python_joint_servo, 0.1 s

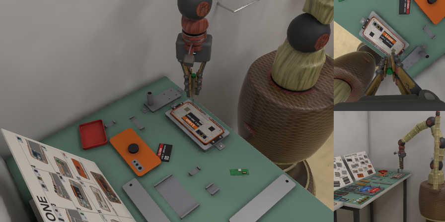R joints 6 -10 28 110 0 54 125, 447 -44 954, -2 0 -100, 75 -66 -1, 10. Torso joints 94. Base. Camera 843 512 1567, -33 -61 -72, -86 51 -4
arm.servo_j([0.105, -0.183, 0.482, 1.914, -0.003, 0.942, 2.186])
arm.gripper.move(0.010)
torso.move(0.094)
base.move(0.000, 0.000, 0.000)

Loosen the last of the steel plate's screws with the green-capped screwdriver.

arm.servo_j([0.141, -0.177, 0.483, 1.908, -0.003, 0.939, 2.656])
arm.gripper.move(0.000)
